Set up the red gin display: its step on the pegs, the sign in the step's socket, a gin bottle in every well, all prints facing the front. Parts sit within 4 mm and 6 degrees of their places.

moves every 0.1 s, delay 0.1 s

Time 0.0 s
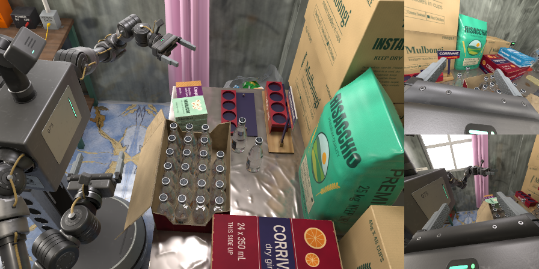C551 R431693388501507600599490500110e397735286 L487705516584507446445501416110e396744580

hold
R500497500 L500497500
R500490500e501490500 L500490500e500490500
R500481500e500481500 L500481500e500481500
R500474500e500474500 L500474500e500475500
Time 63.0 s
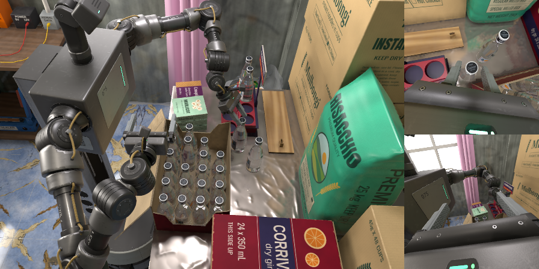C551 R467681414508507599599490492110e426723315 L548769488557577471455500411046e509693569

L503509499
hold
hold
L500499500500500500460
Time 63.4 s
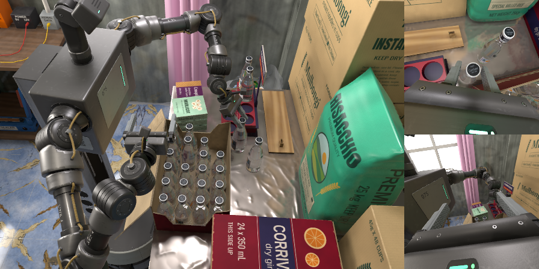C551 R467681415508507599599490492110e426723315 L549772488557577471455500411046e509696568

L500500500500500500460e501496499
L500500500500500500460
L499500500500500500460
hold
L500500500
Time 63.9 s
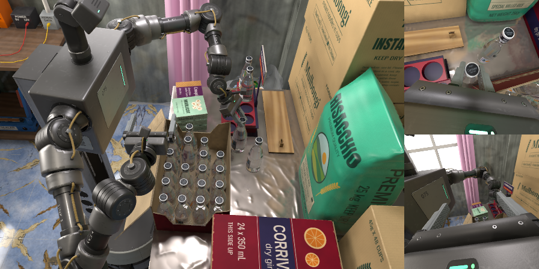C551 R467681414508507599599490492110e426723315 L549772488557577471455500411029e509695568

hold
hold
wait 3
L500492500
L500482501
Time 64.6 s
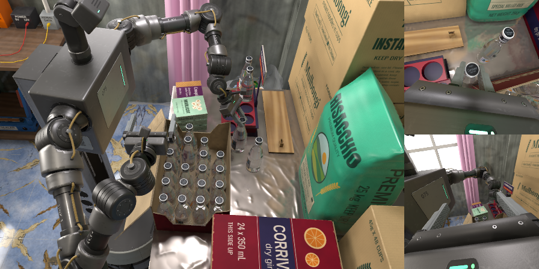C551 R467681414508507599599490492110e426723315 L549772488557577471455500411029e509695568

L501465502
L501453505
L502447515500501499500
L505449526500502500500
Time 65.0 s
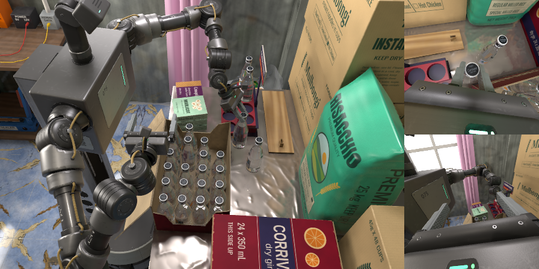C551 R467681415508507599599490492110e426723315 L549763489557577471454500411029e509689569

L508460540500502500500e474478540
L511471549500502500500e469488544
L512482555500503499500e464497547
L513488556499503499500e462503545
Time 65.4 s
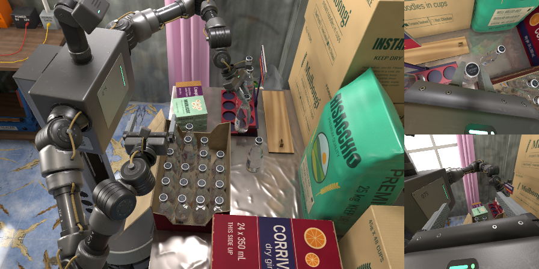C551 R467681414508507599599490492110e426723315 L552747501556577470452500412029e501680582

L512491556499503499500
L512494556500502500500
L511499551500502500500
L509505544
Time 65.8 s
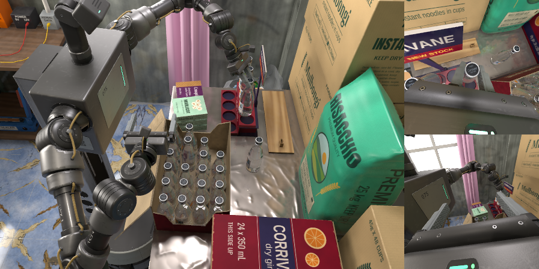C551 R467681415508507599599490492110e426723315 L557744522555577467449500414029e487682598

L506511529500501499500
L502513513
L500510502
hold
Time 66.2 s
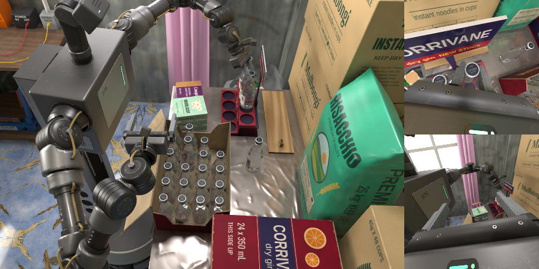C551 R467681415508507599599490492110e426723315 L560748535554577466448500415029e480685603

hold
hold
hold
hold
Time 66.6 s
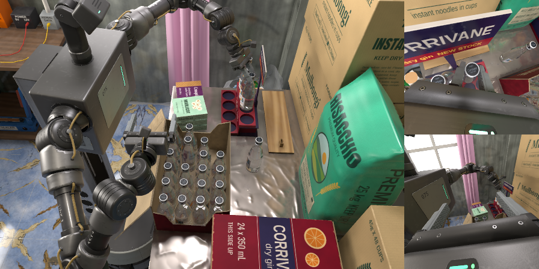C551 R467681415508507599599490492110e426723315 L560749535555577467448500415029e480686603

hold
L499497499
hold
hold
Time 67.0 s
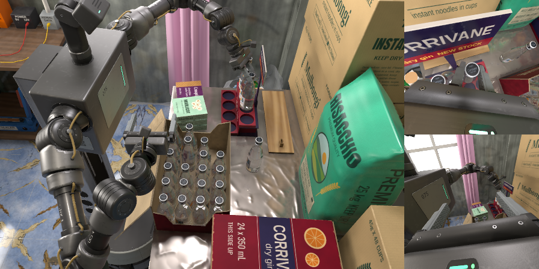C551 R467681415508507599599490492110e426723315 L560749535555577467448500415029e480686603

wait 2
L499500500
L499503500
L499505500500501500500
L499505500
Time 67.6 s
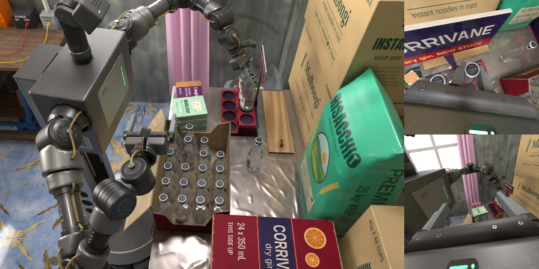C551 R467681415508507599599490492110e426723315 L560750535555577467448500415029e481686603

L499504500
L499504500
L499505500
L499505500
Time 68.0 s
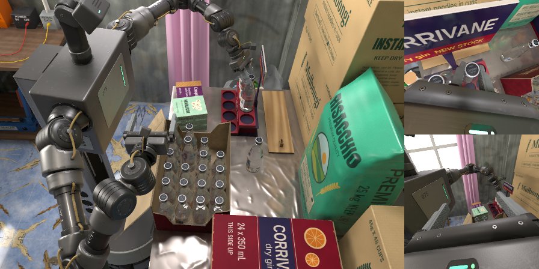C551 R467681415508507599599490492110e426723315 L560752535554577466447500415029e481687603

L499505500
L499504500
L499503500
hold
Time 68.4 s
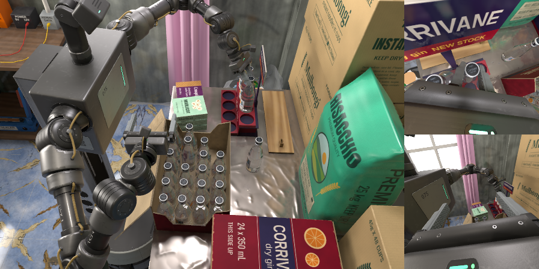C551 R467681415508507599599490492110e426723315 L560755535554577466447500415029e481688603

L499500500
hold
hold
L500501500500500500525
hold
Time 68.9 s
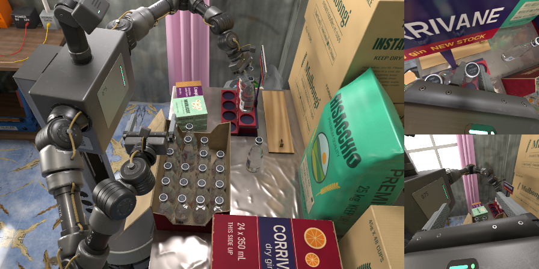C551 R467681415508507599599490492110e426723315 L560755535554577466447500415029e481688603

hold
L500501500
hold
hold
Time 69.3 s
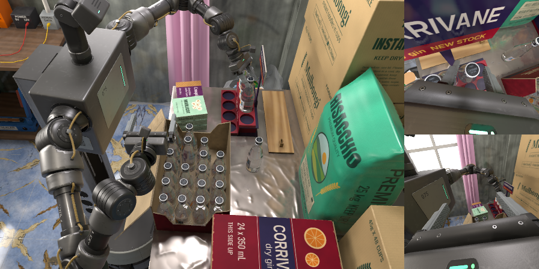C551 R467681415508507599599490492110e426723315 L560755535554577466447500415054e481688603

L498495501
L496487502
L492476498e495487503
L489466489499501499500
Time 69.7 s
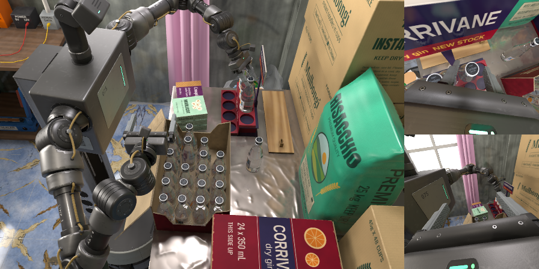C551 R467681415508507599599490492110e426723315 L559753535554577466447500415054e480688603

L489469471498503499500
L494484453498505498500
L500500439498507498500
L504508434498507497500
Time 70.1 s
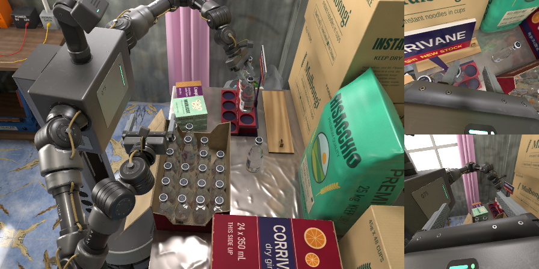C551 R466681415508507599599490492110e426723315 L556744523554575462443500418054e482683602

L504510434497508496500e536505466
L502510435496508496500e534506465
L502509435496508496500
L502509435496508496500
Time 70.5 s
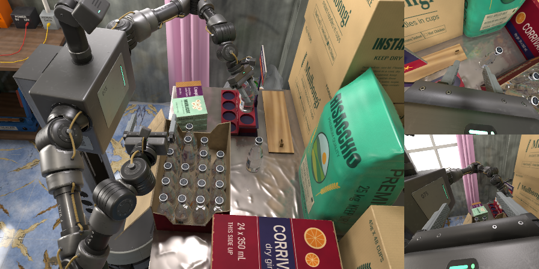C551 R467681415508507599599490492110e426723315 L557747498553571454435499424054e496685589

L503511434497508496500
L503512434497508496500
L505516442497507497500e523515460
L507522455497505497500
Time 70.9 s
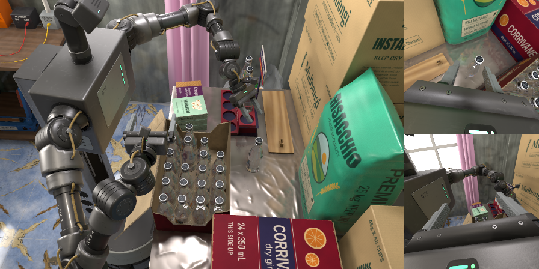C551 R467681415508507599599490492110e426723315 L558752474551567446428500431054e507690573

L507524471498503498500
L505521485
L504512495500501499500
hold
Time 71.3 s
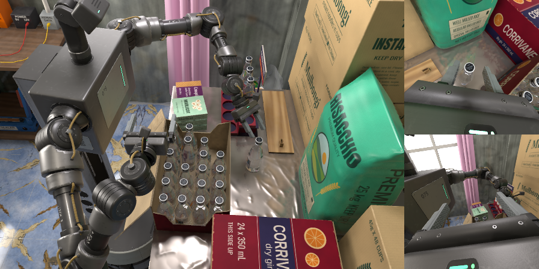C551 R467681414508507599599490492110e426723315 L560760463550565443425499434054e511696563

L500501500
hold
hold
hold
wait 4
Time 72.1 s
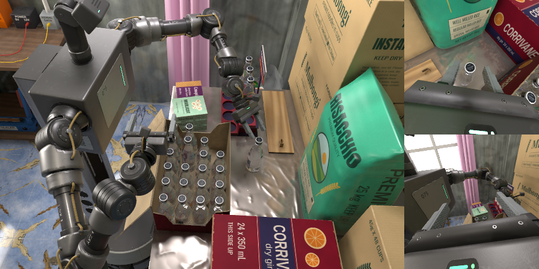C551 R467681415508507599599490492110e426723315 L561760463551564443425500434054e512697562

L500500501
hold
hold
L500500500
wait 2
L502508498
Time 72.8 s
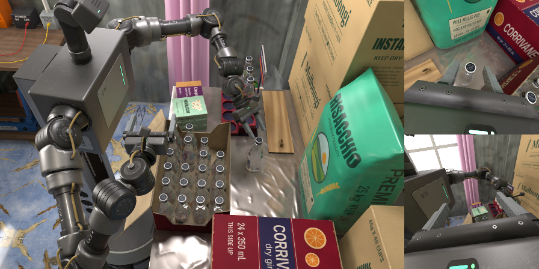C551 R467681415508507599599490492110e426723315 L561761463551564443425500434054e511698563

L504516496499501500497
L506523493
L507523493500501500500
L506520493500501500493
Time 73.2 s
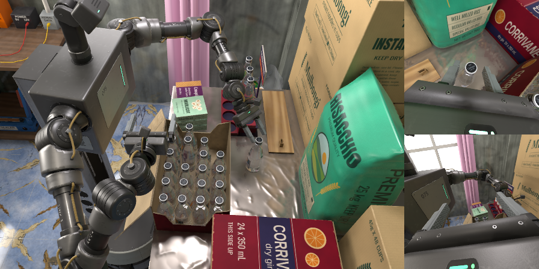C551 R467681415508507599599490492110e426723315 L562766461550564442424499435051e512701561

L505515494
hold
L501503499
hold
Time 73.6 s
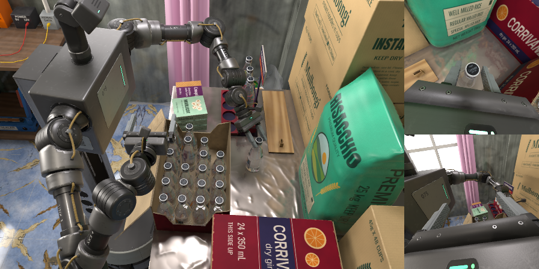C551 R467681414508507599599490492110e426723315 L564772459549564441424499435046e512705558

L500500500500500500460
L500500500500500500460
L500500500500500500468
hold
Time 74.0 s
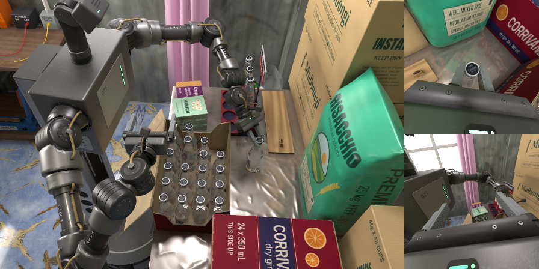C551 R467681414508507599599490492110e426723315 L564772459549564441424499435029e512705558

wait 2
L500491500
L500481501
L500464505500499500500
L499455513
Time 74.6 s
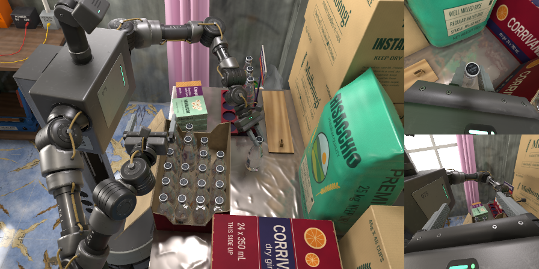C551 R467681415508507599599490492110e426723315 L564770460549565442424499435029e512704558

L496455530500497499500e491470530
L495465545500497499500e484474539
L494475556500496500500
L495481559500496500500
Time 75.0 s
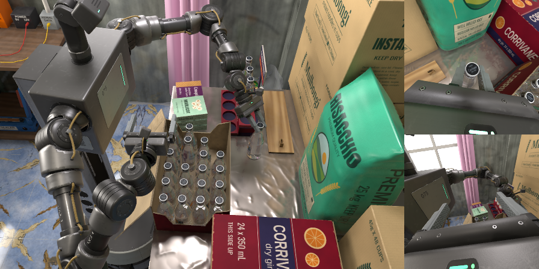C551 R467681414508507599599490492110e426722315 L563755469551564443426500433029e510694567

L495483559499495500500
L495482559499495500500
L494483559500495500500
L494483559500496500500
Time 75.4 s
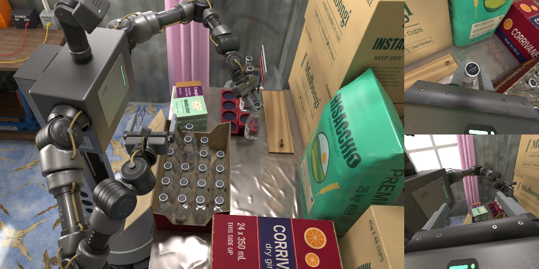C551 R467681415508507599599490492110e426723315 L562749491554564446430499429029e499690585

L494489555500497499500e465494536
L495495549500497500500
L496506531
L498512514500499500500
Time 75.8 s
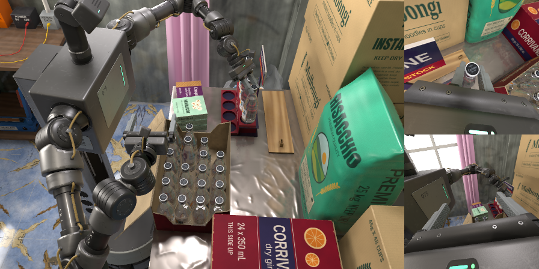C551 R467681415508507599599490492110e426723315 L560745512557564449433500426029e486688599

L499511502
hold
L500499500
hold
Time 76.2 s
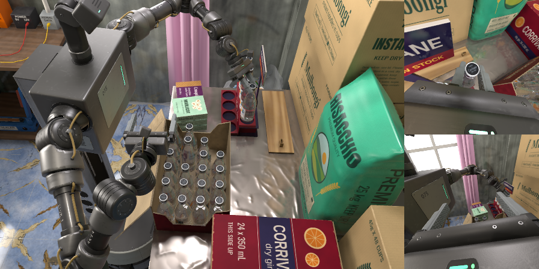C551 R467681414508507599599490492110e426723315 L560749515557564449434500425029e484690601

hold
hold
hold
hold
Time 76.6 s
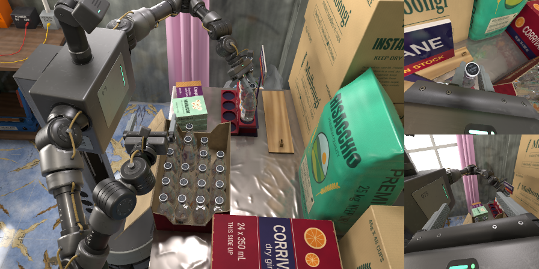C551 R467681415508507599599490492110e426723315 L560749516557564449434500425029e484690601

L499500500
L499503500
L499505500499501499500
L499505499
L499505500
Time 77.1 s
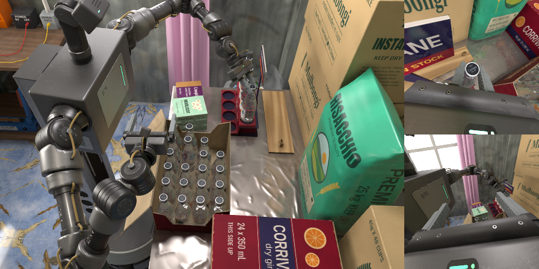C551 R467681415508507599599490492110e426723315 L560750515557564449434500425029e484691601

L499504500500500500500
L499505500
L499505500
L499505500
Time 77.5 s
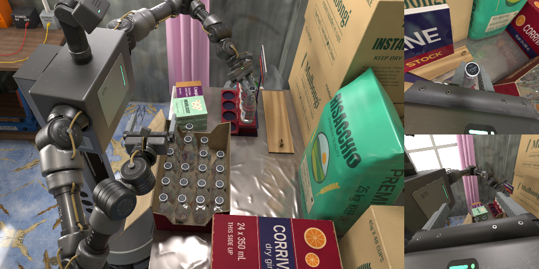C551 R467681415508507599599490492110e426723315 L560753515557564448433499426029e484692600

L499505500
hold
L499501500
hold
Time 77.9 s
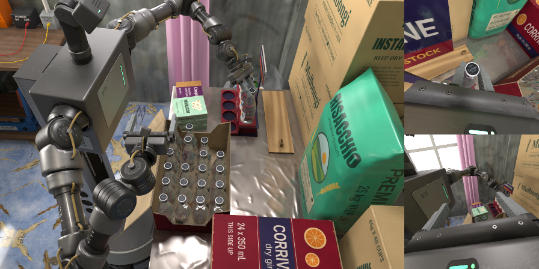C551 R467681415508507599599490492110e426723315 L560755515557564448433499426029e484693600

hold
L500499500
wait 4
L500500500500500500525
hold
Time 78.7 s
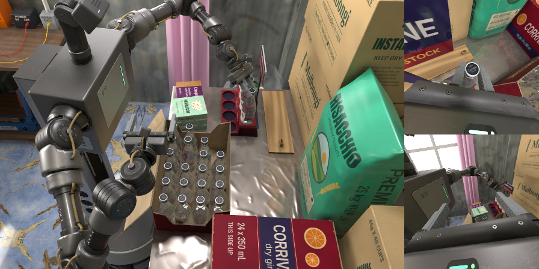C551 R467681415508507599599490492110e426723315 L560755515557564448433499426029e484693600

hold
L499500500
hold
hold
L500496500
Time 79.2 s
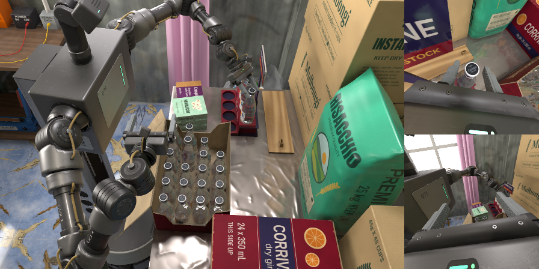C551 R467681415508507599599490492110e426723315 L560755515557564448433499426054e484693600

L499489500
L496477496500502500500
L490466490500505500500
L481467480501510500500
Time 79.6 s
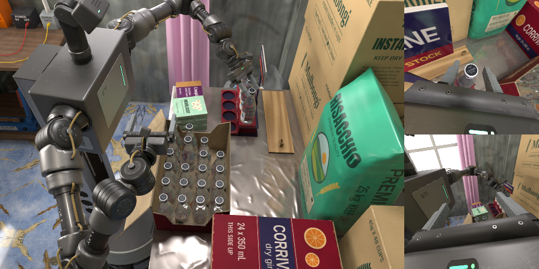C551 R467681415508507599599490492110e426723315 L559751515557564448433499426054e484692601

L473479471501515500500
L468494465501519500500
L467503465501521500500
L468506467501521500500e510499490
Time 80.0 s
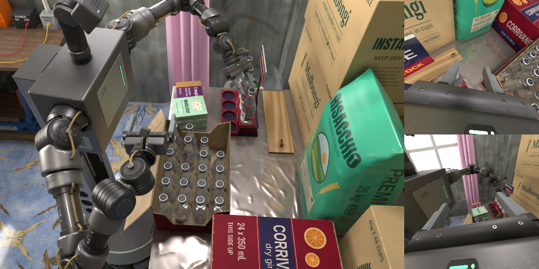C551 R467681414508507599599490492110e426723315 L550742506547564440421500438054e485688600

L470506469501521500500
L471506470501521501500
L471506472501521501500
L471506472501521501500
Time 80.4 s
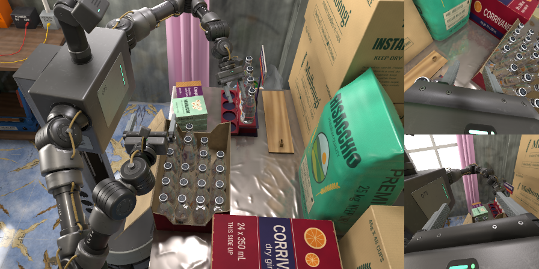C551 R467681415508507599599490492110e426722315 L539745494530566431408501462054e489688596

L472506473500521500500
L472506473500521500500
L472506473501521500500
Re500500499 L470506473501521500500e520497477
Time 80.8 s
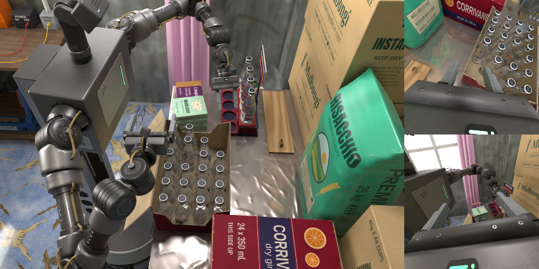C551 R467681415508507599599490492110e426723315 L528747483510566426401501488054e494689591

L470507472501521500500
L469508471501521500500
L469510470501520501500
L471515472501519501500
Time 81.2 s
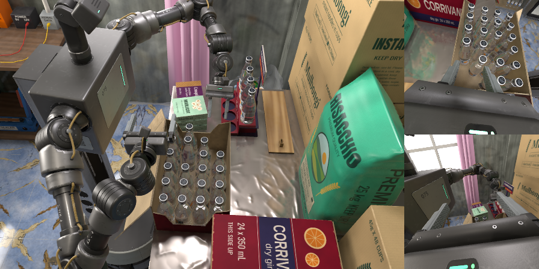C551 R467681414508507599599490492110e426722315 L517750473489567427401501515054e502688581

L477522475501517500500
L485523482501512500500
L491519489500507500500
L496511495
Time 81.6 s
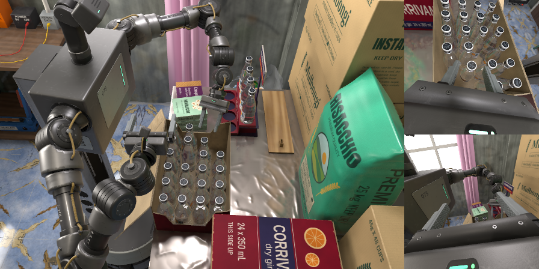C551 R467681414508507599599490492110e426722315 L508757463473568432407500537054e509692570

hold
hold
hold
hold
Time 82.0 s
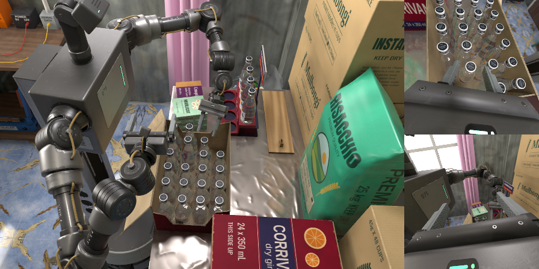C551 R467681415508507599599490492110e426722315 L507760462472568432408500539054e509694568

hold
hold
hold
L499508497500501500500
L498516494501501500497
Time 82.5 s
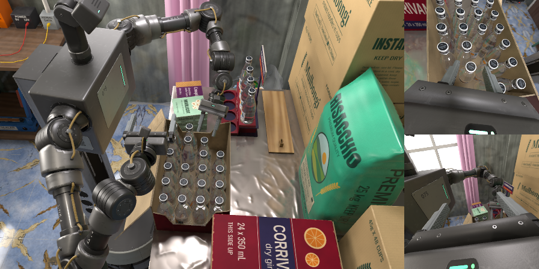C551 R467681415508507599599490492110e426722315 L507760462472568432408500539054e509694568

L496523491
L496524491
L496521492500501500495
L496516494
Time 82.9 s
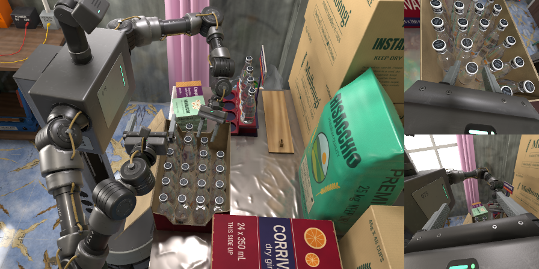C551 R467681414508507599599490492110e426722315 L506767459471569433408500540051e511698564

L498508496
hold
hold
L500500500500500500460
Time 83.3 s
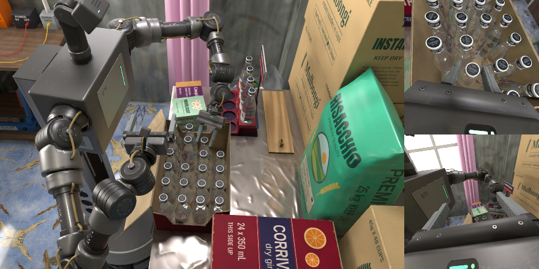C551 R467681415508507599599490492110e426722315 L505771458470568433409500540047e511701562

L500500501500500500460
L500500501500500500468
hold
hold
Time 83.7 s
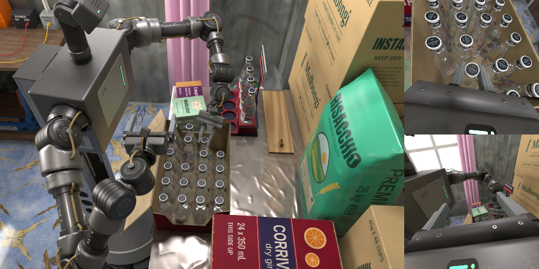C551 R467681415508507599599490492110e426722315 L505771458470568433409500541029e511701562

L501500500
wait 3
L500491500e500491502
L500481500500499500500e501485502
L501463499499497500500
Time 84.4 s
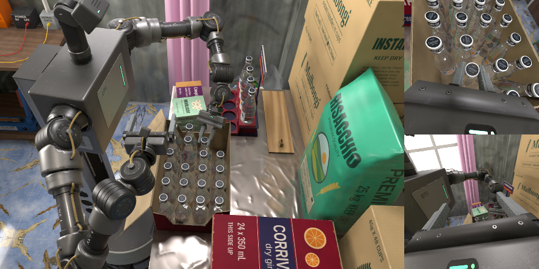C551 R467681414508507599599490492110e426722315 L505771458470569434409499540029e511701562

L500449500499494500500
L500439500499490500500
L500436501500487500500
L502436502500484500500
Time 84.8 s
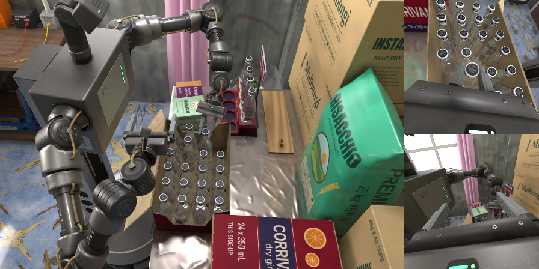C551 R467681414508507599599490492110e426722315 L505754458475568431406500534029e511691566

L504437505500482500500e489461516
L507439511500481500500e485460519
L510442519500480500500e481462523
L515451529499480500500e475470530
